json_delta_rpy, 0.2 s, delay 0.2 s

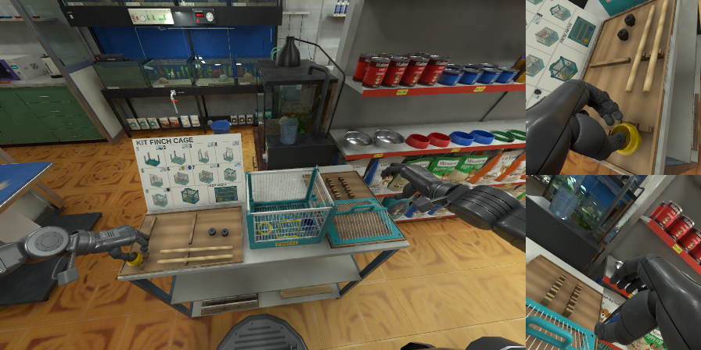R 434 -458 209, 47 1 -88, 88 3 47, 60, tips 15 9 124, 21 84 126, 4 84 126, -12 84 122, -28 87 109. L 350 379 53, 0 0 -100, -65 76 0, 16, tips 15 -31 124, 23 -62 125, 6 -62 125, -10 -41 66, -21 -39 59. Base. Head -5 43. Camera 73 -7 628, 73 -6 -68, -9 -100 0

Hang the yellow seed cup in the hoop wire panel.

{"right": {"grip": 0.62}, "left": {"grip": 0.08, "thumb": {"thumb_x": 0.0, "thumb_y": -3.1, "thumb_z": 0.0}, "index": {"index_x": 0.0, "index_y": 3.5, "index_z": 0.0}, "middle": {"middle_x": 0.0, "middle_y": 3.5, "middle_z": 0.0}}}
